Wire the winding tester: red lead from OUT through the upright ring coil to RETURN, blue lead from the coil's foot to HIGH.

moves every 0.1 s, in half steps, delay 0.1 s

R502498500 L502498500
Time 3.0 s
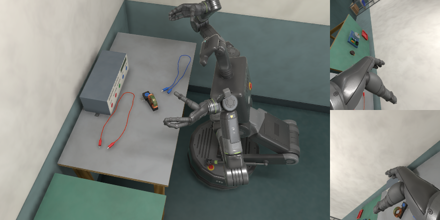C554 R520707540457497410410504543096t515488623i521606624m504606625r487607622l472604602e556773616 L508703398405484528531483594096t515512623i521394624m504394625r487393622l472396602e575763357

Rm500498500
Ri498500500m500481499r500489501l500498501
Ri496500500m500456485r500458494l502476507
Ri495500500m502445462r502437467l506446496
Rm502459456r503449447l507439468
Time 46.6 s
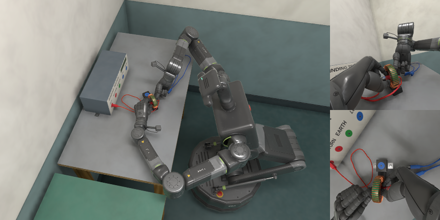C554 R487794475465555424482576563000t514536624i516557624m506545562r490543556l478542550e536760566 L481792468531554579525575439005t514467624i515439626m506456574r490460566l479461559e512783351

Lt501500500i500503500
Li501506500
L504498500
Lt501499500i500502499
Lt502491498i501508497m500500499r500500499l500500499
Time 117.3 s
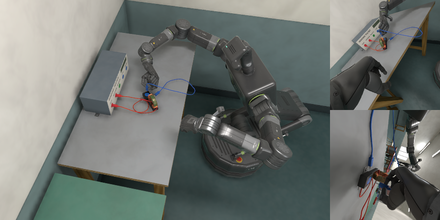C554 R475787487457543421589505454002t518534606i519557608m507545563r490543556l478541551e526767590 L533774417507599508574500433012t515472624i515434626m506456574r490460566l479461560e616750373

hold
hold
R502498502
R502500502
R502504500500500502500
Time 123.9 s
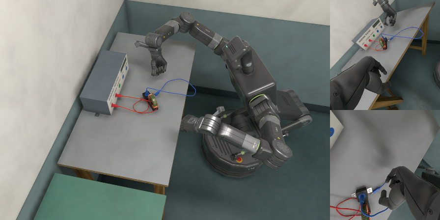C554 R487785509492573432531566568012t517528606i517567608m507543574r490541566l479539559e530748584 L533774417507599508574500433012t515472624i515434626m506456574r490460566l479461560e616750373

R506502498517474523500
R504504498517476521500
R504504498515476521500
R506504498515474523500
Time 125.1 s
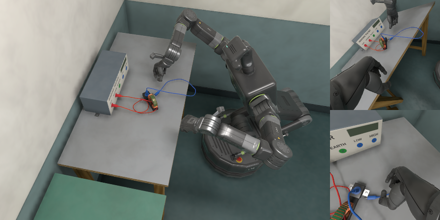C554 R489790507484588455457535584012t517528606i517567608m507543574r490541566l479539559e532741582 L533774417507599508574500433012t515472624i515434626m506456574r490460566l479461560e616749373

R507512488515474523500
R505514486515474521500
R505516484515476521500
R503524476515476521500
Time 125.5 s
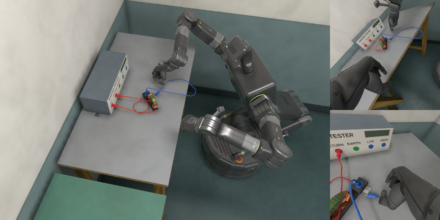C554 R490793504478590462437517576012t517528606i517567608m507543574r490541566l479539559e532740580 L533774417507599508574500433012t515472624i515434626m506456574r490460566l479461560e616750373

R502528470513476519500
R500528468509486513500
R498524472504494506500
R499514484
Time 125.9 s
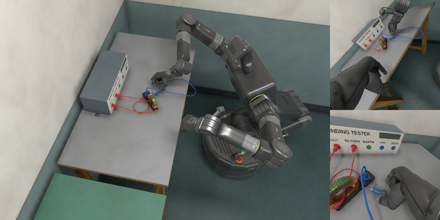C554 R490799498472590467425501566012t517528606i517567608m507543574r490541566l479539559e530740574 L533774417507599508574500433012t515472624i515434626m506456574r490460566l479461560e616750373

R500504496
R502498502
hold
hold
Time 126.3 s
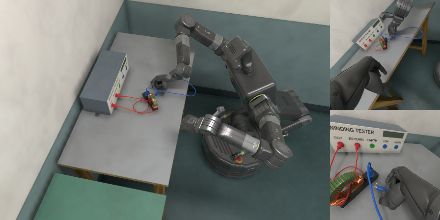C554 R490801496472590467424500565012t517528606i517567608m507543574r490541566l479539559e529741571 L533774417507599508574500433012t515472624i515434626m506456574r490460566l479461560e616750373

hold
R500506498
R500514492502500500500
R500518492
R500516498
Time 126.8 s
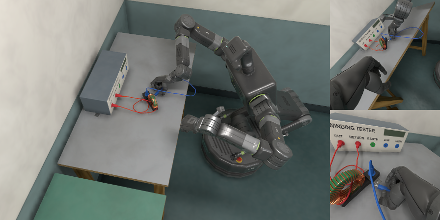C554 R489804494472590468424500565012t517528606i517567608m507543574r490541566l479539559e528742569 L533774417507599508574500433012t515472624i515434626m506456574r490460566l479461560e616750373

R500510502
R502502502500498500500
hold
Rt501503500i501497500
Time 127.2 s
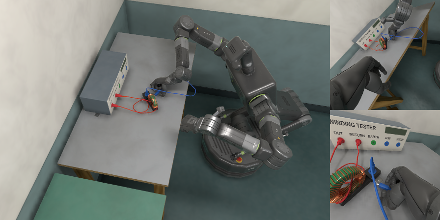C554 R489805494472591468424500565012t517528606i517567608m507543574r490541566l479539559e527743569 L533774417507599508574500433012t515472624i515434626m506456574r490460566l479461560e616750373

Rt501505500i501495500
Ri501495500
Ri500495500
Ri500495500
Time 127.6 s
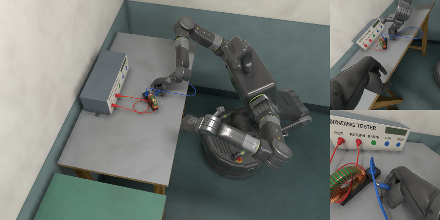C554 R489805494472591468424500565005t518532607i518561608m507543574r490541566l479539559e527743569 L533774417507599508574500433012t515472624i515434626m506456574r490460566l479461560e616750373

Rt500501500i501495500
Rt500502500i501495500
Rt500502498i500497498
Rt501511494i502490494m500500498r500500498l500501498
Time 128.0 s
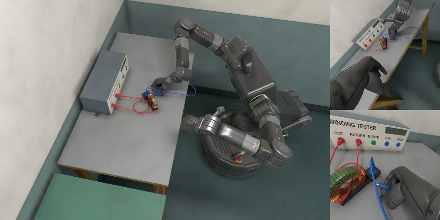C554 R489805494472591468424500565003t518533607i519557608m507543574r490541566l479539559e527743569 L533774417507599508574500433012t515472624i515434626m506456574r490460566l479461560e616750373

Rt502518489i503484488m500500497r500500497l501500497
Rt503519489i504483488m500500497l501501497
Rt503520489i503481487m500500497r500500497l501501498
Rm500500497r500500497l501500498
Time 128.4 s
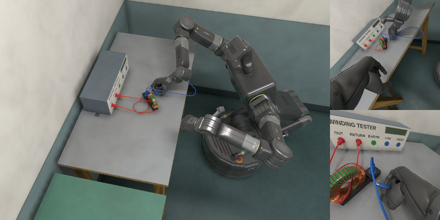C554 R489805494472591468424500565001t518534606i519557608m507543571r490541563l479540556e527743569 L533774417507599508574500433012t515472624i515434626m506456574r490460566l479461560e616750373

Rm500500497l500500498
Rt502520488m500500497r500500497l500500498
hold
Rm500500497r500501497l500501498
hold
